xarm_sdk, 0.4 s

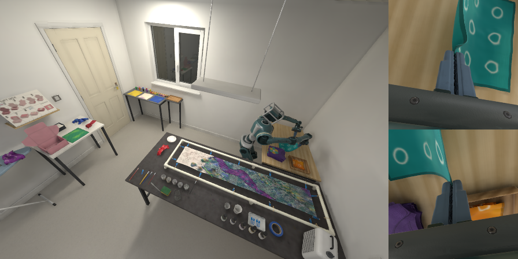R 572 61 957, 0 8 -100, 100 -1 0, 2. L 573 310 938, -1 -70 -71, -100 1 0, 2. Base. Camera -397 -1627 2221, -24 71 -66, 93 37 6
right.set_servo_cartesian([572.4, 61.3, 957.1, 179.8, -4.6, 89.4])
right.set_gripper_position(13)
left.set_servo_cartesian([573.2, 310.3, 938.2, 179.9, -44.5, -90.3])
left.set_gripper_position(15)
base.move(0.0, 0.0, 0.0)

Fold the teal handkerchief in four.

right.set_servo_cartesian([569.9, 63.4, 929.7, 178.7, -4.2, 89.4])
right.set_gripper_position(12)
left.set_servo_cartesian([570.2, 312.4, 912.6, 181.3, -44.1, -91.2])
left.set_gripper_position(26)
